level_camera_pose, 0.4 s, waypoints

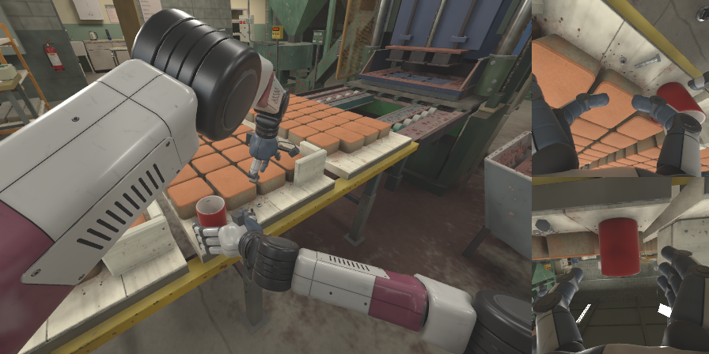R -111 420 403, -55 38 75, -81 0 -59, 106, tips 0 -62 145, 23 61 147, 0 61 147, -23 61 147. L -20 379 560, -15 98 11, -38 5 -92, 27, tips 0 24 129, 23 -103 129, 0 -22 131, -23 -103 129. Camera 1285, 0 57 82, 100 0 0
R472605351445538575419500441106t500500500i500500500m500500500r500500500 L495595390485598511462505408027t500500500i500500500m500500500r500500500

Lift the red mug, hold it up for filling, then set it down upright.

R467608358445537575419499441092t500507500i500494500m500494500r500494500 L495595390488598514443505418027
